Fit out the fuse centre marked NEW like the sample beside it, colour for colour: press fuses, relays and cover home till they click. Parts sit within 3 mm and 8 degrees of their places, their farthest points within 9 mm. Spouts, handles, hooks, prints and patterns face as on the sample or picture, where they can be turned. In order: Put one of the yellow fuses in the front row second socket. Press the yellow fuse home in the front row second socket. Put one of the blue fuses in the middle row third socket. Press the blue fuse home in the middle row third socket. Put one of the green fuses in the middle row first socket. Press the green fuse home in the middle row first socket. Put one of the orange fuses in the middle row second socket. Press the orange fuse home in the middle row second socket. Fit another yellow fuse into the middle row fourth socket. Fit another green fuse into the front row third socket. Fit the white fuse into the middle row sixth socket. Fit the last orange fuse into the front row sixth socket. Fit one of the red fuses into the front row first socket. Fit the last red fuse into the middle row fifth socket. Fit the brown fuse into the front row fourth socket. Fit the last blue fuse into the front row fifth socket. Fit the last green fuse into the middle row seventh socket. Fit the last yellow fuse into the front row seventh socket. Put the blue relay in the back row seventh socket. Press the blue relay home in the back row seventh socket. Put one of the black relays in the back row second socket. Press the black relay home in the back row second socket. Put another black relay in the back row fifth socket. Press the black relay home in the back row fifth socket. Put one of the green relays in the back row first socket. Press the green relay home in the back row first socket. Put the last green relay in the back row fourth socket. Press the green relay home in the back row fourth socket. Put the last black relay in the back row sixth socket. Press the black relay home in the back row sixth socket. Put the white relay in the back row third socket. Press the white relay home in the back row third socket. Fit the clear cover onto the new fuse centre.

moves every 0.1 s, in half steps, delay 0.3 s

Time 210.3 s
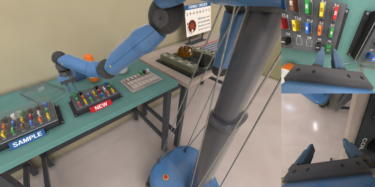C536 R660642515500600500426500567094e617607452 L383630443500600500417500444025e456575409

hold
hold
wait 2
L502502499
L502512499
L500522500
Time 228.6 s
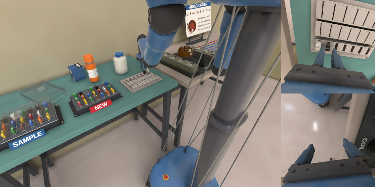C536 R660643515500600500426500567094e617607452 L499636523499600500417500445025e510582444

L500530500
L500516500
hold
hold
L500500500500500500475
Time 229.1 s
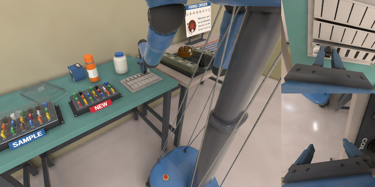C536 R660642515500600500426500567094e617607452 L499644523499600500418500443025e510582443

hold
R500500500
hold
hold
hold
L499498498
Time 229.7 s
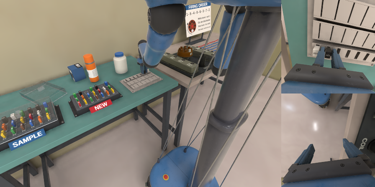C536 R660643515500600500426500567094e617607452 L499645523499600500418500443019e510582443

L499490498
L499480498
L499464498
L495450496
L482442486
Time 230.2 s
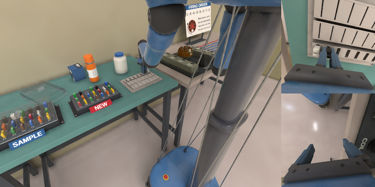C536 R660643515500600500426500567094e617607452 L499643523499600500418500443015e510582443

L466442476
L445456461
L429474451
L419488444
L416498441
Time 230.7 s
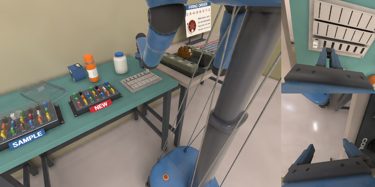C536 R660643515499600500426500567094e617607452 L495631520499600501418500443015e509583441

L415500439500500500500
L414500440
L415500442
L416500441
L416500441
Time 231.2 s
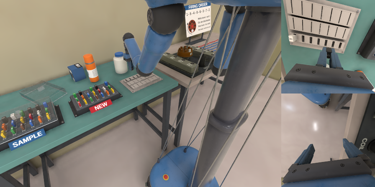C536 R660643515500600500426500567094e617607452 L473627505500600501418500443015e500590432

L414500440
L414500440
L416500441
L416500441
L419498444
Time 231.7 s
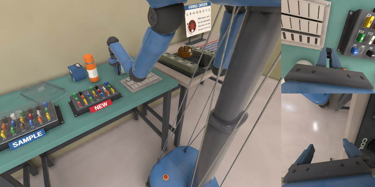C536 R660643515499600500426500567094e617607452 L449627488500600501418500443015e491592423

L431500452
L445504461
L466516476
L483526488
L494526495
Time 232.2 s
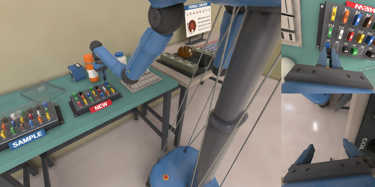C536 R660643515500600500426500567094e617607452 L427627472500600501418500443015e481591418

L499520498
hold
L500502500500502500500
hold
L500498500500500500500
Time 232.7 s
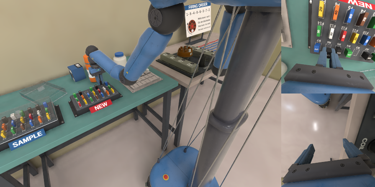C536 R660643515500600500426500567094e617607452 L422633469500600500418500443015e480591416

L501500502
L501504502
L502510499
L502516499
L500520500
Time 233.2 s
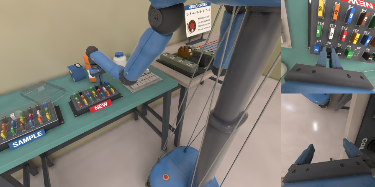C536 R660643515500600500426500567094e617607452 L422634469500600500417500444015e480591416

L500518500
L502518499
hold
L500518500
hold
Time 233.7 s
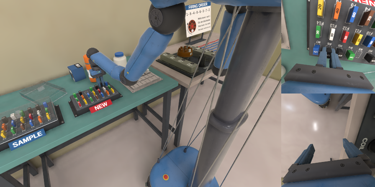C536 R660643515499600500426499567094e617607452 L422637469499600501417500444015e480591415

hold
L502508499
L502502499499500498510
hold
hold
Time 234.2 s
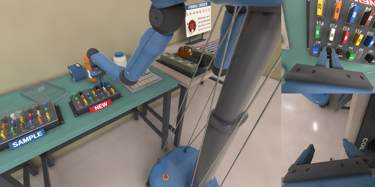C536 R660643515499600500426500567094e617607452 L422637469499600501417500444015e480591415

hold
hold
L500500500
L498496501
L500486500
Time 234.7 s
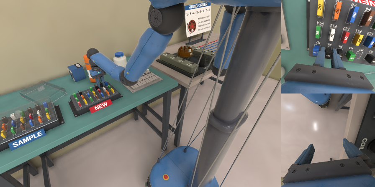C536 R660643515500600500426500567094e617607452 L422637469500600500417500444025e480591415

L500474500
L500468500
L500470500
L499482498
L499492498
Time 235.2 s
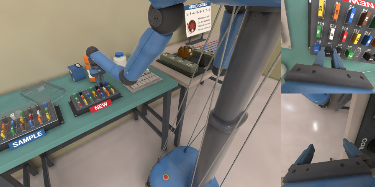C536 R660643515500600500426500567094e617607452 L422633469500600500417500444025e480591416

hold
hold
L500500500500500500475
hold
hold
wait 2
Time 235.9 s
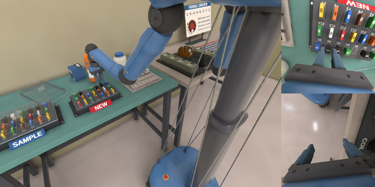C536 R660643515500600500426500567094e617607452 L421630469500600500417500444025e479590416

hold
L502502499
L502510499
L500520500
L500526500
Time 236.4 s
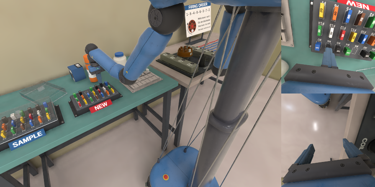C536 R660643515500600500426500567094e617607452 L421630469500600500417500444000e479590416

L500532500
L500542500
L500548500
L498548501
L491506505500500500510
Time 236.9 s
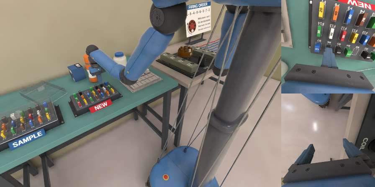C536 R661643515499600500426499567094e617607452 L422632469498600501417499444000e479590416

L492506503500500500505
hold
hold
hold
L501504502
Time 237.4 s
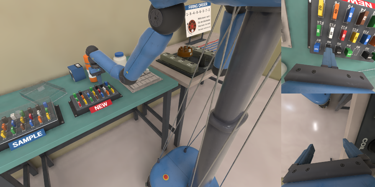C536 R660643515499600500426500567094e617607452 L421633469499600500417499444000e479591416

L504500502502500499525
L511494504
L519490511
L537488525
L556492537
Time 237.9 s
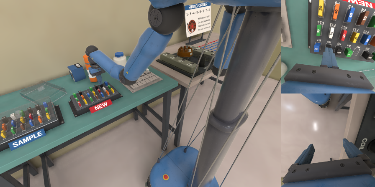C536 R660642515500600500426500567094e617607452 L422633469500600501417500444000e480591416

L572496548
L581498556
L584500559
L584500559500502500500
L585500558
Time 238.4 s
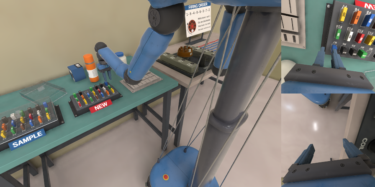C536 R660642515500600500426500567094e617607452 L436631479499600501417500444025e485592419

L586500560
L585500558
L585500558
L585500558
L585498561502502499500
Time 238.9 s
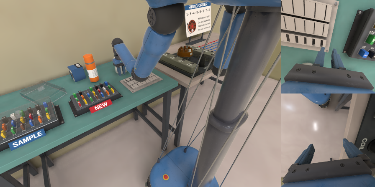C536 R660643515500600500426500567094e617607452 L462631497499600501417499445025e496592427

L585498561
L585498558
L585500558
L582500558
L575498551
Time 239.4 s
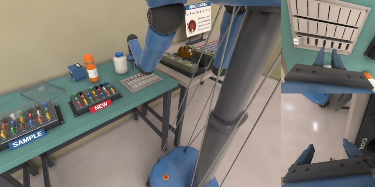C536 R660643515500600500426500567094e617607452 L484631512499600501416500445025e503588435

L563500542500502500500
L543508530
L523514517
L510518507
L501516502
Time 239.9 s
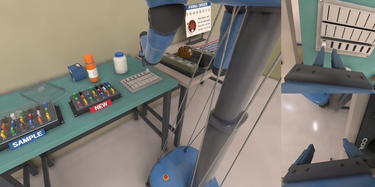C536 R660643515500600500426500567094e617607452 L504631526499600500416499446025e512579446

L499510498
hold
hold
hold
L500496500
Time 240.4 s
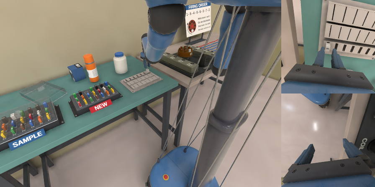C536 R660643515500600500426500567094e617607452 L506635528499600501416500446025e513578448

hold
L500496497
L500496497
hold
hold
hold
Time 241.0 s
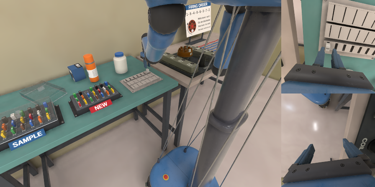C536 R660643515500600500426500567094e617607452 L506634528499600501416500446025e513578447

L500512500499498498500
L500528500499496498500
L500538500
R500500500 L502542499
L502532499
L500518500
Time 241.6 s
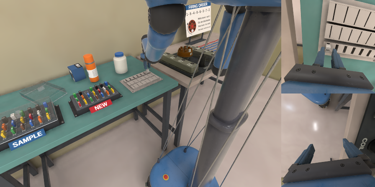C536 R660643515500600500426500567094e617607452 L506639528500600500417500444025e513577448

L500508500
hold
hold
L499498498500500500475
hold
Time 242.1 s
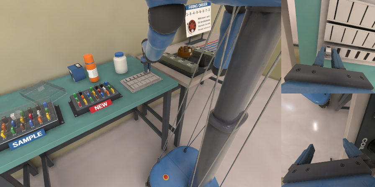C536 R660643515500600500426500567094e617607452 L507645528500600500417500444025e513577449

L500500500
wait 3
L499498498
L499492498
L499480498
L499462498
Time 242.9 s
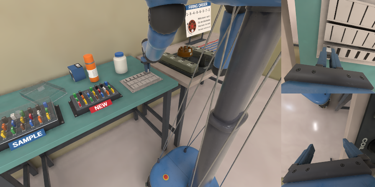C536 R660643515500600500426500567094e617607452 L507645528500600500417500444015e513577448

L494448495
L481442485
L465444474
L445458461
L428472452
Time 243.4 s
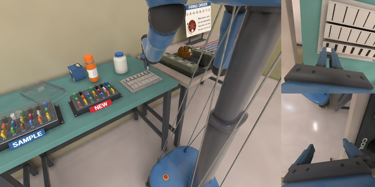C536 R660643515500600500426500567094e617607452 L505635527500600500417500445015e513578447

L419488444500500500500
L414498440
L414500440
L415500439
L416500441
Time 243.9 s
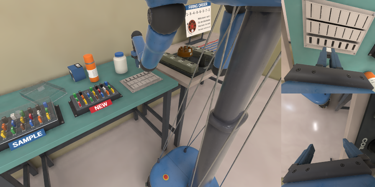C536 R660643515499600500426500567094e617607452 L487627514500600501417501444015e506585439

L415500442
L414500440
L414500440
L414498440
L414500440
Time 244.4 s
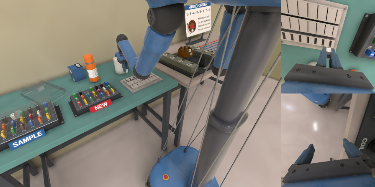C536 R660643515499600500426500567094e617607453 L463627498500600501417501444015e497591429

L415500442
L415500442
L416500441
L414498440
L414498440
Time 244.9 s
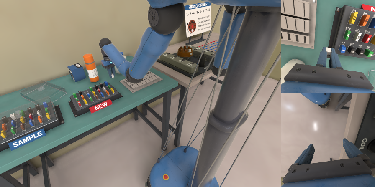C536 R660643515499600500426500567094e617607452 L439627481500600501417501444015e487592421

L414500440
L415500442
L419498444
L431500450
L444504460
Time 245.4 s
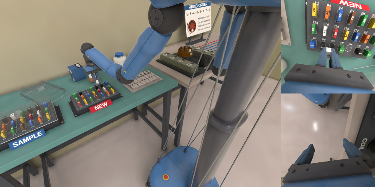C536 R660643515499600500426500567094e617607452 L415627464500600501417501444015e476589416

L463514475
L480526487
L494526495
L499518498
L500510500500498500500
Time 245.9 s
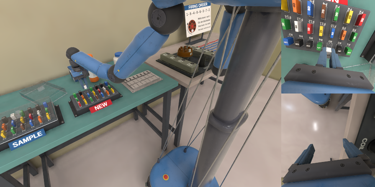C536 R660643515500600500426500567094e617607452 L399631453500600501417500444015e466584412

hold
hold
hold
hold
L502506499
L502512499
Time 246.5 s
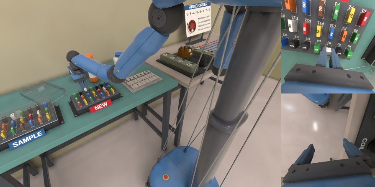C536 R660643515500600500426500567094e617607452 L398633453500600501417500444015e466584412

L500516500
L500518500
L500518500
L502520499
L500520500
hold
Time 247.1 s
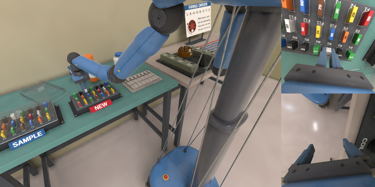C536 R660643515499600500426500567094e617607452 L399636453500600501417500444015e467584412

hold
L502510499
L502502499499500498510
hold
L502502499500500500500
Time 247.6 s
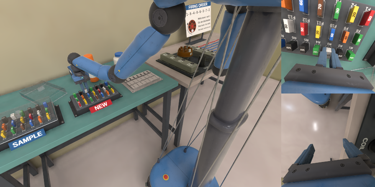C536 R660643515499600500426500567094e617607452 L399637453500600501417500444015e466584412

hold
L500496500
L500486500
L500474500
L500468500
